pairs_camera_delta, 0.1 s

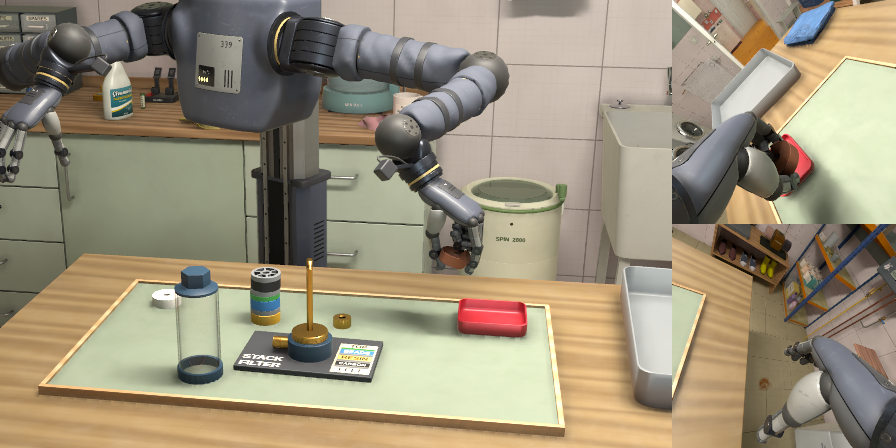R -510 -97 1664, 0 94 33, -58 27 -77, 96, tips 15 -12 123, 21 106 124, 4 106 125, -13 107 122, -28 104 102. L 190 64 1547, 2 95 32, -91 -12 40, 19, tips 15 -22 124, 15 -69 125, 7 -43 72, -10 -40 64, -21 -39 58. Base. Camera 693, 0 -95 -33

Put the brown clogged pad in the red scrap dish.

R: position x=+0 y=+0 z=+0 rotation rx=+0.0 ry=+0.0 rz=+0.0 | L: position x=+35 y=+18 z=+22 rotation rx=+0.1 ry=+8.8 rz=+3.0 grip=-4 thumb thumb_x=+0 thumb_y=-3 thumb_z=-1 index index_x=+0 index_y=+3 index_z=+0 middle middle_x=+0 middle_y=+0 middle_z=+0 little little_x=+0 little_y=+0 little_z=+0 | base forward=+0 left=+0 turn_left=+0.0
